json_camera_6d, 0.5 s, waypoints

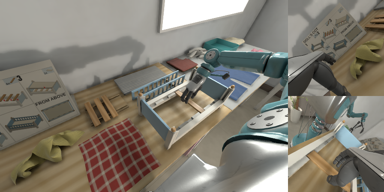R 244 15 613, 0 70 71, -82 41 -40, 40, tips 15 19 124, 22 74 125, 5 74 125. L -474 233 307, 0 70 72, 58 58 -57, 96, tips 15 12 123, 21 -106 124, 4 -106 125. Base. Head -35 46. Camera 1303, 0 -70 -72
{"right": {"position": [0.244, 0.015, 0.613], "rotation": [0.567, 0.589, -0.576, -0.824, 0.405, -0.396], "gripper": 0.040, "thumb": [0.015, 0.019, 0.124], "index": [0.022, 0.074, 0.125], "middle": [0.005, 0.074, 0.125]}, "left": {"position": [-0.474, 0.233, 0.307], "rotation": [0.814, -0.417, 0.405, 0.581, 0.583, -0.568], "gripper": 0.096, "thumb": [0.015, 0.012, 0.123], "index": [0.021, -0.106, 0.124], "middle": [0.004, -0.106, 0.125]}, "base": [0.000, 0.000, 0.000], "head": [-0.619, 0.799]}

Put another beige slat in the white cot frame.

{"right": {"position": [0.222, -0.041, 0.557], "rotation": [0.567, 0.589, -0.577, -0.824, 0.404, -0.397], "gripper": 0.040, "thumb": [0.015, 0.018, 0.124], "index": [0.022, 0.074, 0.125], "middle": [0.005, 0.074, 0.125]}, "left": {"position": [-0.474, 0.233, 0.307], "rotation": [0.814, -0.417, 0.405, 0.581, 0.583, -0.568], "gripper": 0.096, "thumb": [0.015, 0.012, 0.123], "index": [0.021, -0.106, 0.124], "middle": [0.004, -0.106, 0.125]}, "base": [0.000, 0.000, 0.000], "head": [-0.620, 0.800]}
